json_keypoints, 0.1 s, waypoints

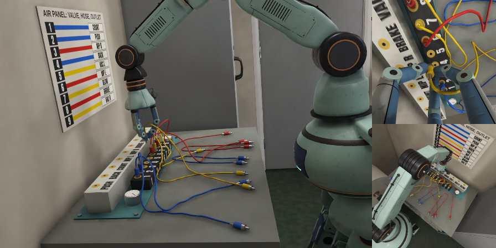R 573 9 968, -7 3 -100, -68 73 7, 6, tips 0 -20 146, 6 3 144, -5 4 144. Base. Camera 253 1000 1271, 18 -95 -26, -98 -16 -11
{"arm": {"points": [581.4, 5.0, 1087.2, 582.3, -0.9, 966.7, 564.6, 18.2, 968.4], "thumb": [0.0, -19.9, 145.8], "index": [6.1, 3.2, 144.0], "middle": [-5.1, 3.9, 144.4]}, "base": [0.0, 0.0, 0.000]}

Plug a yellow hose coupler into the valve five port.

{"arm": {"points": [574.4, 6.3, 1055.3, 573.9, 2.2, 934.9, 560.6, 17.1, 936.2], "thumb": [0.0, -6.3, 139.6], "index": [-7.5, -4.3, 134.9], "middle": [8.0, -5.2, 135.3]}, "base": [-0.5, 0.2, 0.000]}
